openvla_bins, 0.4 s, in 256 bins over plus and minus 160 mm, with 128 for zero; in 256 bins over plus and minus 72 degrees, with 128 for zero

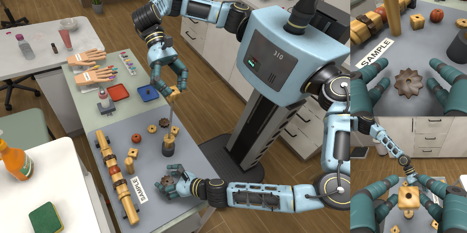R -4 -82 633, 35 94 2, -87 34 -35, 29, tips 19 -23 131, 19 23 131, -19 24 131, -19 -23 131. L -33 236 812, -74 0 67, 51 -65 57, 64, tips 19 40 131, 19 -40 131, -19 -40 131, -19 40 131. Base. Camera 825, 7 -63 -78

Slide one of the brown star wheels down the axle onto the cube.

125 150 155 128 128 128 68 128 128 128 128 128 128 128 128 128 128 129 128 128 128 128 128 128 128 105 128 122 128 128 134 128 128 134 128 128 122 128 128 128 128
